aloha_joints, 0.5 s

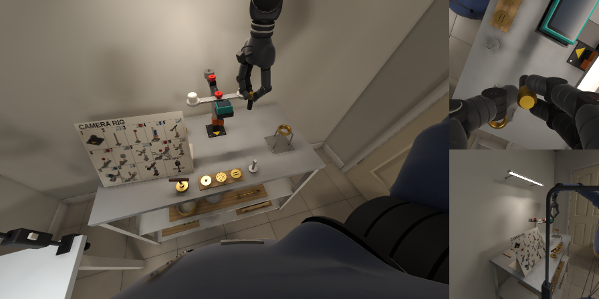R joints 133 45 -110 126 -82 30 142, 591 -226 359, 1 0 -100, 90 43 1, 8, tips 0 -17 175, 15 11 177, -15 17 177. Torso joints 633. Base. Camera 129 -23 662, 61 -13 -78, -22 -98 0
[2.321, 0.792, -1.916, 2.197, -1.439, 0.525, 2.476, 0.05, 0.000, -0.017, 0.175, 0.015, 0.011, 0.177, -0.015, 0.017, 0.177, 0.633, 0.000, 0.000, 0.000]

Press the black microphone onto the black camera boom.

[2.479, 0.561, -2.142, 1.961, -1.258, 0.661, 2.448, 0.00, 0.000, 0.006, 0.164, 0.015, -0.007, 0.169, -0.015, -0.003, 0.169, 0.632, 0.000, 0.000, 0.000]
